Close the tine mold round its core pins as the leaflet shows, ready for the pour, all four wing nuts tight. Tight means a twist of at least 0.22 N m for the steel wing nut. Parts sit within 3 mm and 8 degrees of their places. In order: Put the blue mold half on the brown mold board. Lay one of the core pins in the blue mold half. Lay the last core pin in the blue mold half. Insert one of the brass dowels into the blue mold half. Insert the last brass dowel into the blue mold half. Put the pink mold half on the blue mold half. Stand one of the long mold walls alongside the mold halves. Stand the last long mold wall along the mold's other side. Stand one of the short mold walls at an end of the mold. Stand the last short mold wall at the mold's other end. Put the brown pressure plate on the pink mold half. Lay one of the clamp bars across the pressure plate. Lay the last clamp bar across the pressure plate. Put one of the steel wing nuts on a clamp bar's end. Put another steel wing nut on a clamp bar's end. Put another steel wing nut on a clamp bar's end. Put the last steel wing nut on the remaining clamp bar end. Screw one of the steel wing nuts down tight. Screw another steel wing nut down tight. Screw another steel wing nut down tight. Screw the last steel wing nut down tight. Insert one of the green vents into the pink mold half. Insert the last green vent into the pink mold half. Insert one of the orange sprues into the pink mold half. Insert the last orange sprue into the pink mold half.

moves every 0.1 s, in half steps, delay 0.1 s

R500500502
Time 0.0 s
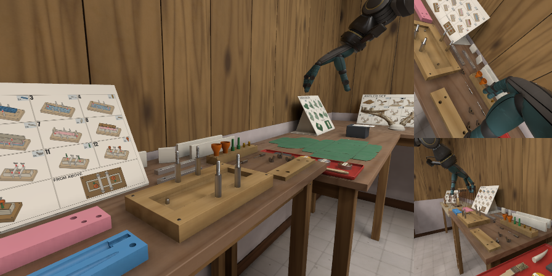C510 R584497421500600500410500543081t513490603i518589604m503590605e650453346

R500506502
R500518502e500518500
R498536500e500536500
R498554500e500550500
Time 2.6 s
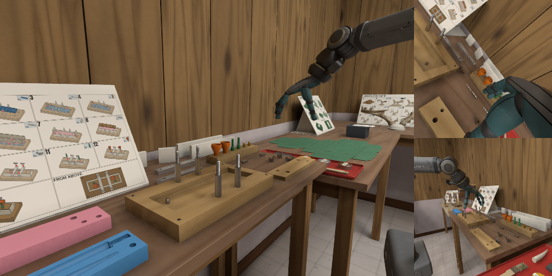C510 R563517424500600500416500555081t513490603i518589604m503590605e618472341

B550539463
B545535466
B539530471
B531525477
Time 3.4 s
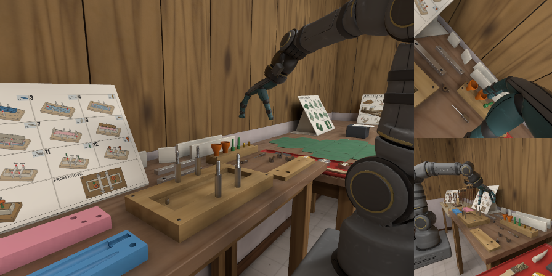C510 R538517432500600500426500568081t513490603i518589604m503590605e580472341

hold
hold
hold
hold
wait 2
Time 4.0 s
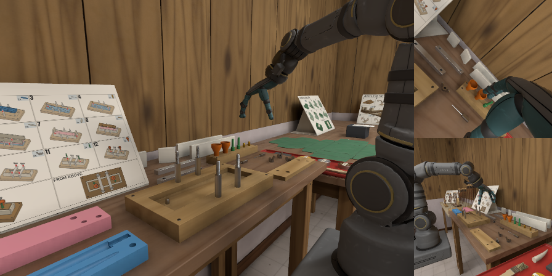C510 R539517432500600500426500568081t513490603i518589604m503590605e580472341

Ri501500500m501500500
Ri502500500
Rm502500500
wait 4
R479502490t500502501i500495501m500497500
R456504475t500504501i500493501m500495500
R424510454t500505501m500495500
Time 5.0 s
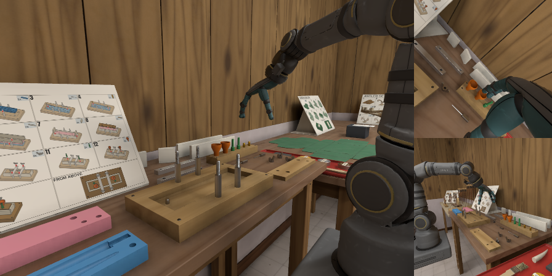C510 R538517432500600500426500568081t513490603i520587605m506589605e580472341

R404516438t500505501m500495500
R387522422
R382524411t500503500
R383524406t500503501i500497500m500497500
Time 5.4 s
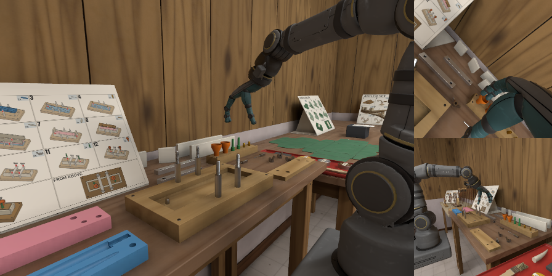C510 R523519422500600500426500568074t513495605i520582605m505583605e581473337

R386522400t500499499i501500500m500499500
R392522392t500501500i500498500m500498500
R397520387t500499499i500501500m500501500
R404518380i500501500
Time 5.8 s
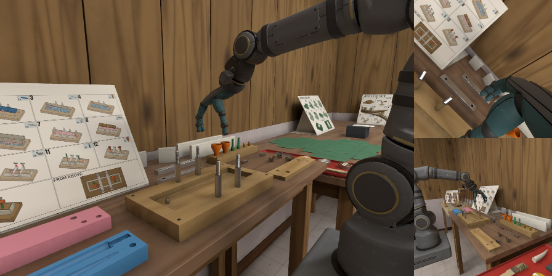C510 R503523405501600500427500568071t513497605i520580605m505581605e580473334

R410518376
R417516373
R423516371e481500494
R425514368e476500502
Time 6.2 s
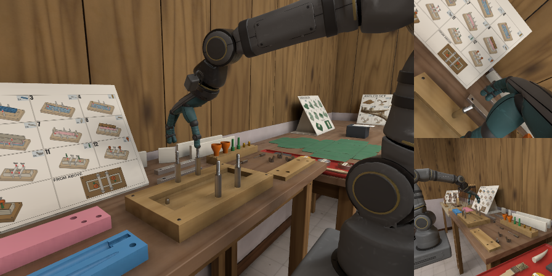C510 R487527383501600501426500568072t513497604i520582605m505582605e578473333

R431516368e471498513
R438514377
R447514390498498500500
R452510399e442500615
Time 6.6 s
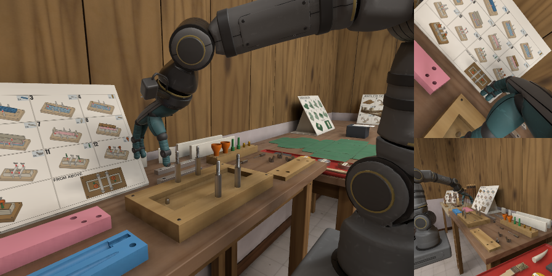C510 R475529360501600501427500568072t513497604i520582605m505582605e573473334

R451506394498500502500e413516640
R444510384498500504500e386536613
R439520373e370550555
R439532369e369558503
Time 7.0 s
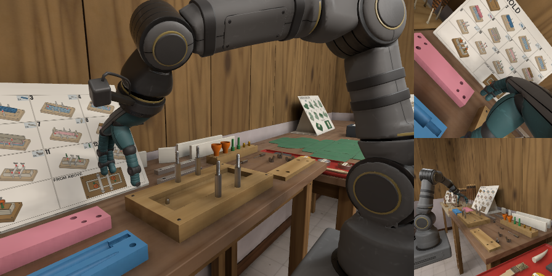C510 R466531341501600500426501567072t513497604i520582605m505582605e560475355

R444548376e382558474
R455560391e402556460
R470566424
R484562460
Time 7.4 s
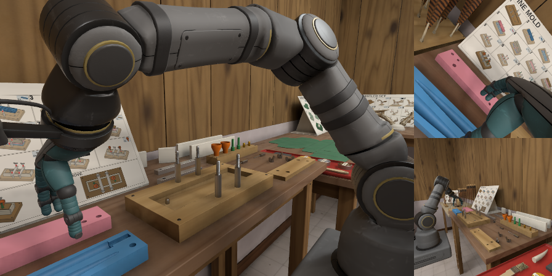C510 R456538319501600500426501568072t513497604i520582605m505582605e538485353

R495542485
hold
hold
hold
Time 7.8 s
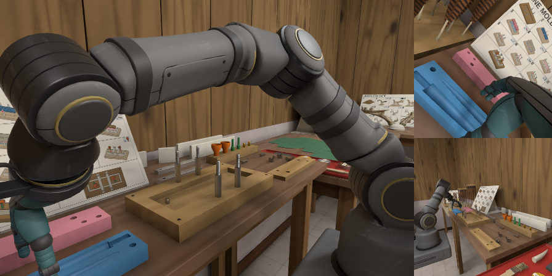C510 R454547314500600500426500568072t513497604i520582605m505582605e533489350

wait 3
R500498504
hold
hold
R502498504
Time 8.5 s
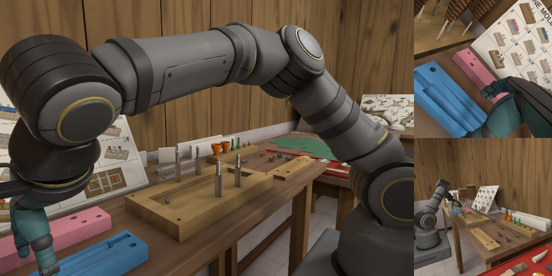C510 R454547314500600500426500567072t513497604i520582605m505582605e533489351

hold
hold
R502512502
R502526502
R502538502
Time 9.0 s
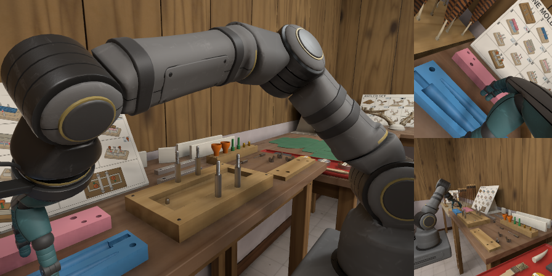C510 R454547314500600500426500567072t513497604i520582605m505582605e533488351

R502536502
R502524502
R502512502
hold
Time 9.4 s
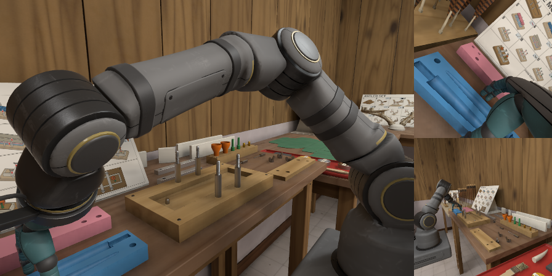C510 R454553314500600500426500567072t513497604i520582605m505582605e532490351

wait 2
Rt500504500i500497500m500497500
Rt500506500i500495500m500495500
Rt500506500m500495500
Rt500506500i500495500m500495500
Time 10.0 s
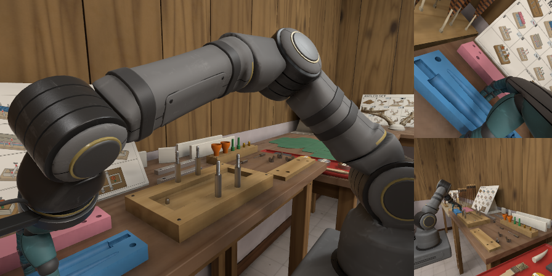C510 R454554314500600500426500567066t513500604i520579605m505579605e532490351

Rt500506500i500495500m500495500
Rt500506500i500495500m500495500
Rt500501500i500495500m500495500
Rt500503500i500499500m500499500
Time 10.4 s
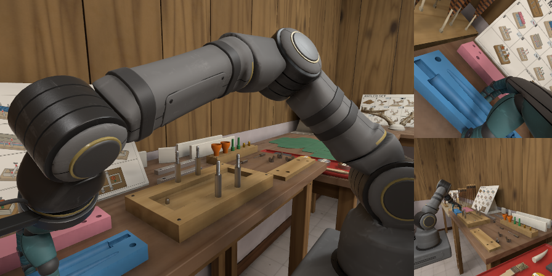C510 R454554314500600500426500567055t513505604i520573605m505573605e532490351

Rt500509500i500497500m500497500
Rt500515499i499495500m500495499
R500494500t500515499i499494500m500494499
R500476502t501515499i499492500m500492499
R503452506
R517422526e535472514
R535400552e562456524
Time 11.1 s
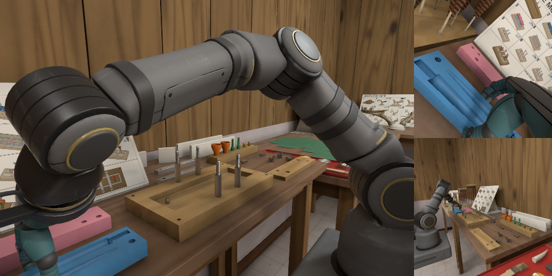C510 R454551314500600500426500567052t513507604i520572605m505572605e533489351

R554400580e593442532
R564410597
R566430599
R561446593e627450455
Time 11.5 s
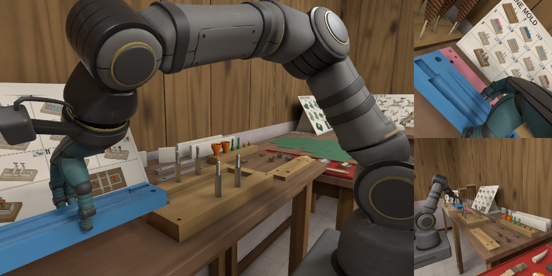C510 R462535325500600499426500567052t513507604i520572605m505572605e548480356

R557460588502500496500e626464390
R558462596e618484351
R565456607
R572452620
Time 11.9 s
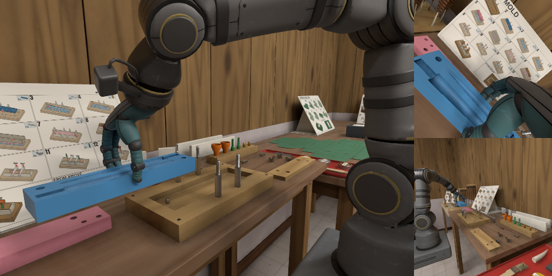C510 R472527341502600500426501567052t513507604i520572605m505572605e570473341

R580460625500500502500
R583478627
R587496628
R586522621
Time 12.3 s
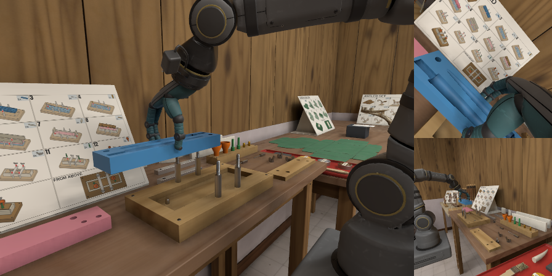C510 R485521362500600500426500567052t513507604i520572605m505572605e583475328

R581548609
R564578581
R541598550
R520598524
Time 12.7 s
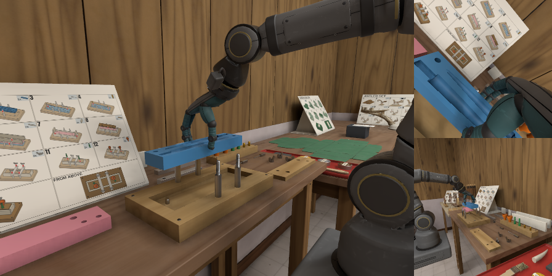C510 R499528381500600500426500567052t513507604i520572605m505572605e588476327

R507582511
R502550504
hold
hold
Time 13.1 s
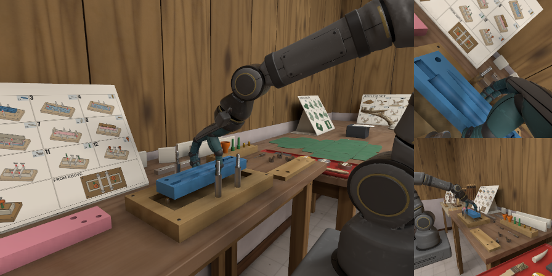C510 R502543384500600500426500567052t513507604i520572605m505572605e587475328

hold
R500498500t499515499i500493500
R500500500498500502500
R502504502498500504500
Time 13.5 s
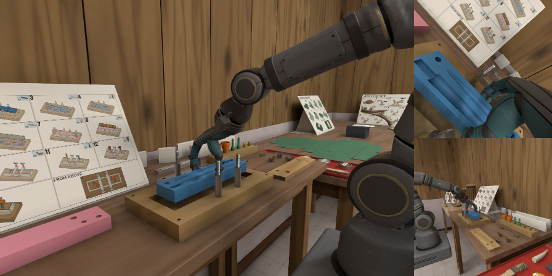C510 R502544384500600500426500567052t513507605i520572605m505572605e586475329

R502506502
R500510502
R500510502
R500512502t502515499
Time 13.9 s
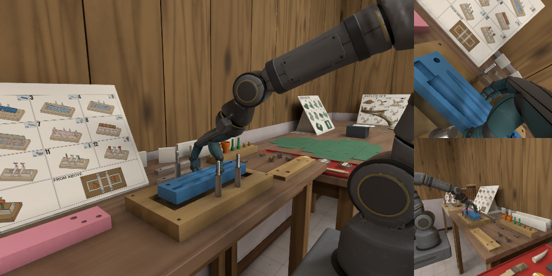C510 R502545384499600499426500567052t512507605i520572606m506572605e587475329

R500512502
R500512500
R500516500
R500498502
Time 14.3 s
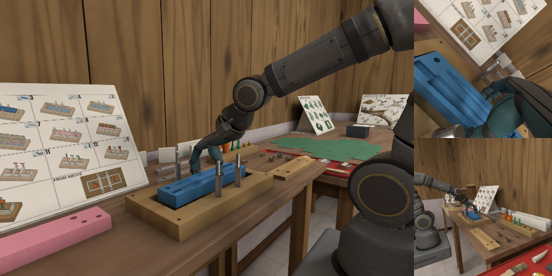C510 R502547384499600499426499567052t512507605i520572606m506572605e586475329

hold
hold
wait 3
R500494502
R500490502
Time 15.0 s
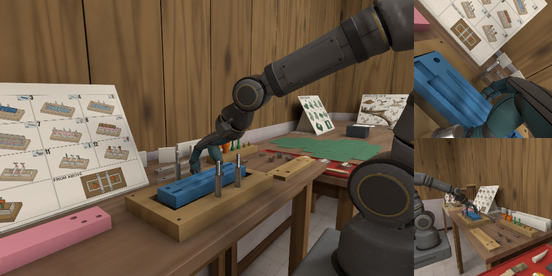C510 R502547384499600499426500567052t512507605i520572606m506572605e586475329

hold
hold
hold
R500496502
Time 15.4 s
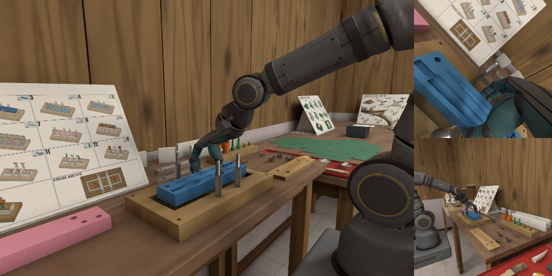C510 R502546384499600499426500567052t513507605i520572606m506572605e586475329

hold
hold
R500498502498500498500t502515499m499493499
R500500502496500498500
R500504502
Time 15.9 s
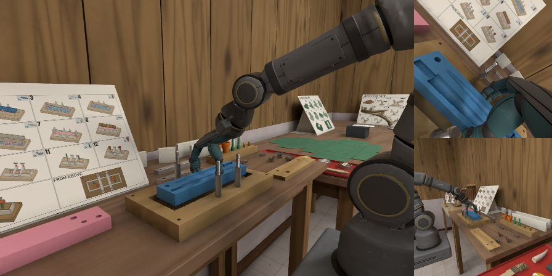C510 R502546384499600499426500567052t513507605i520572606m505572605e586475329

R500508500
R500510500
R500512502
R500514502
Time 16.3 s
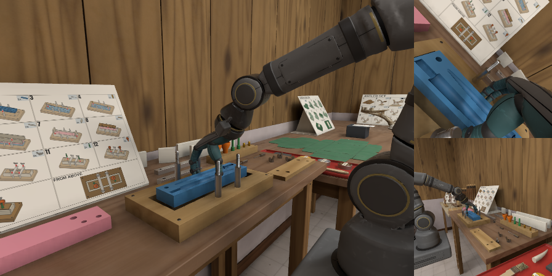C510 R502547384500600498426501567052t514508605i520572606m505572605e586474330

R500516502
R500496502
R500496502
hold
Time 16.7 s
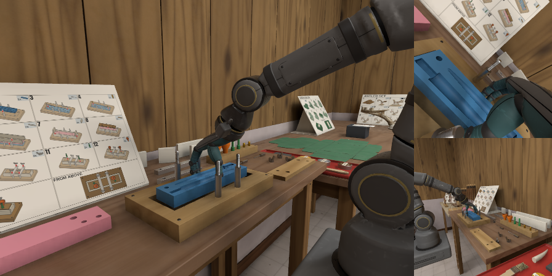C510 R502547384500600498426501567052t514507605i520572605m505572605e585474330

hold
Rt500515498
hold
R500498502
R500492502
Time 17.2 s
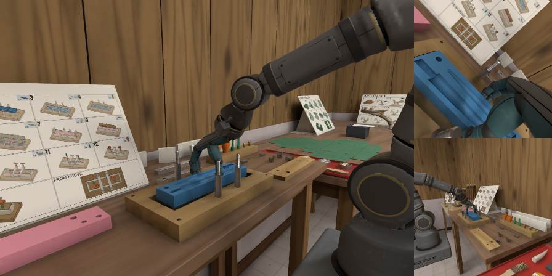C510 R502547384500600498426502567052t514507604i520572606m505572605e586474330

R500490502
hold
hold
hold
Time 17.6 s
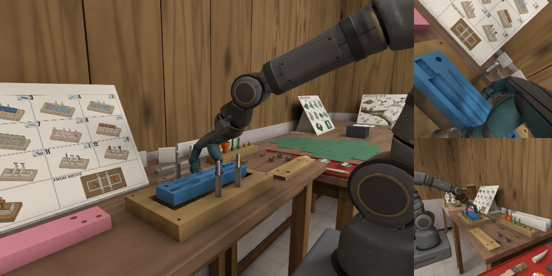C510 R502546384500600498426502567052t514507604i520572606m505572605e586475330

hold
R500498500500498498500t499514499
R500500500
R500504500
R502508502500498500500
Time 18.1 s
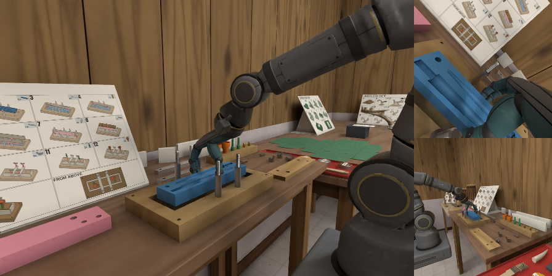C510 R502546384501600498426502567052t512507604i520572606m505572605e586474330

R502510502
R500510502
R500512502
R500510502
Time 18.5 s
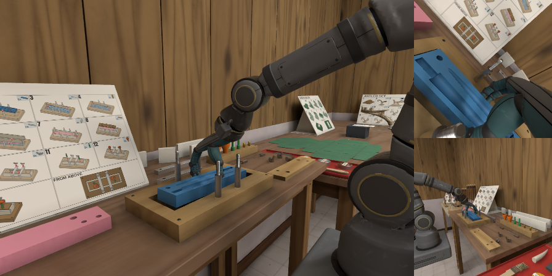C510 R502548384501600498425502566052t512507604i520572606m505572605e585474331

R500510502
hold
R500498502
hold
hold
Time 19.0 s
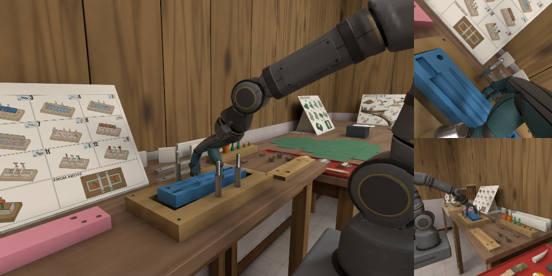C510 R502548384500600498425502566052t512507604i520572606m505572605e585474331

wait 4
R500504502
R500506502
R500508502
R500510504500502500500
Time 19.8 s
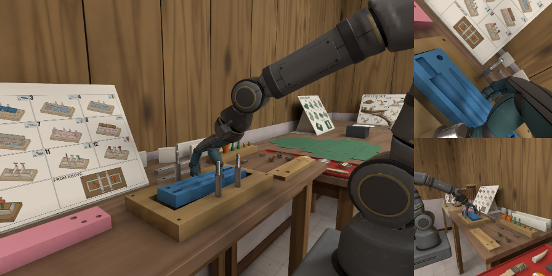C510 R502548384501600498425502566052t512507604i520572606m505572605e585474331

R500510504
R500512504t501515499m501494500
hold
R498498502
R500498502
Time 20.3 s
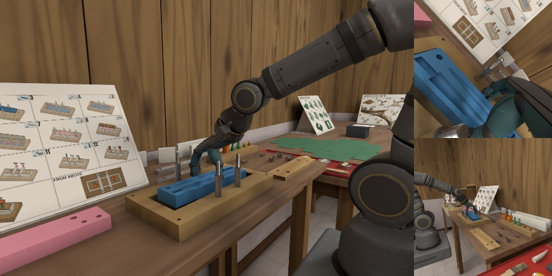C510 R502549384500600498426501567052t512507604i520571605m505572605e585474331

hold
hold
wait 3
R500496502
R500492502
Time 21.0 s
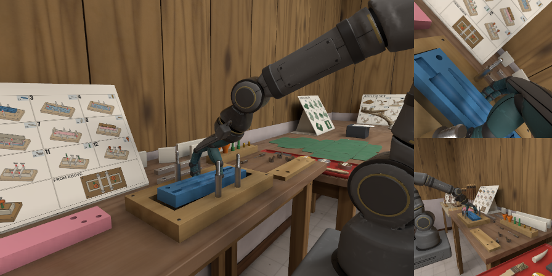C510 R502548384501600498426502567052t512507604i520572606m506572606e585474330

Rt502515499
hold
hold
hold
R498498500502500498500
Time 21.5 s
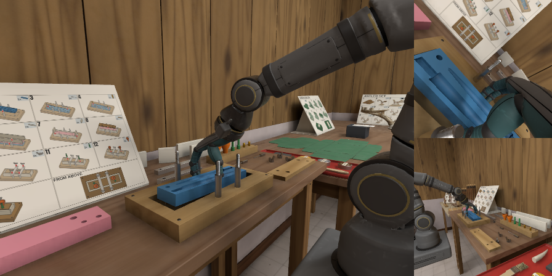C510 R502547384501600498426502567052t513507604i520572606m506572606e585474330

R498498500507500495500
R496500500509500495500
R498504500506500497500
R498506500
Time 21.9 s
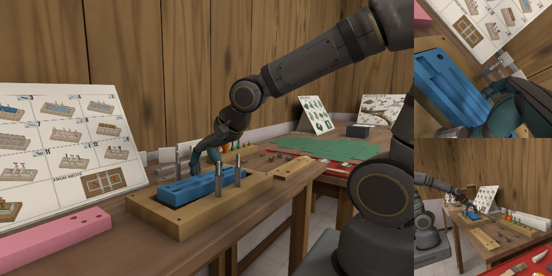C510 R502548384503600501426502567052t513507604i520572606m506572606e585474330

R500508500
R500506500
hold
hold
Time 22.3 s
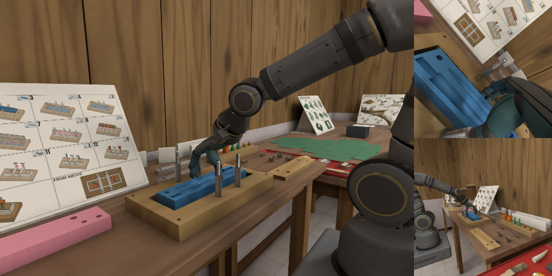C510 R502549384503600502426501567052t513507605i520572606m506572606e584474330

R500500502t501511500i499494500m500495499
Rt500504500i500498500m500498500
R500496502t500499500i500501500m500501500
R500494502t500499500
R500486502t500499500i500502500m500502500
R500478502t500498500i500502500m500502500
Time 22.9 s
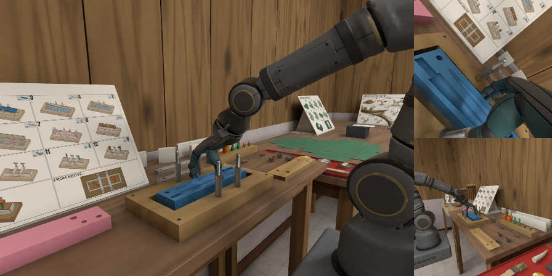C510 R502549384503600502426501567056t513505605i520574606m506574606e584474330

R500472500t500494500i500506500m500505500
R500472500t500494500m500505500
R500480502i500503500
hold
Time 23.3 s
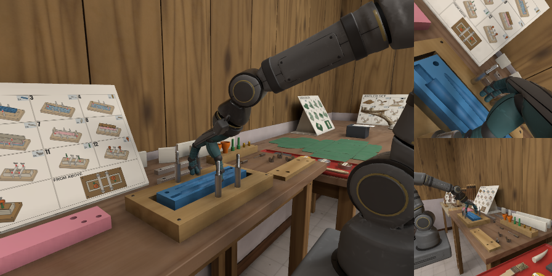C510 R502544384503600502426501567067t513500605i520579606m506579606e585475329

R500496502
Rm500500499
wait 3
R500502502
hold
hold
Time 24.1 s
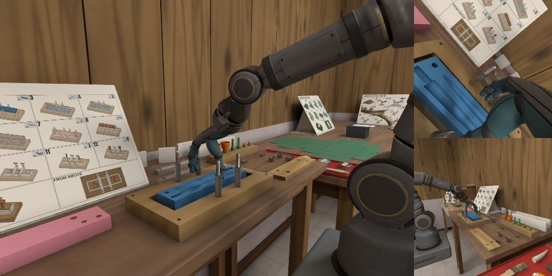C510 R502543384503600502426501567068t513498605i520580606m506579605e586475328

hold
R500476502t500502500i500499500m500497500
R502452504t500508500i500493500m500491500
R507420513t500512500i500489500m500488500
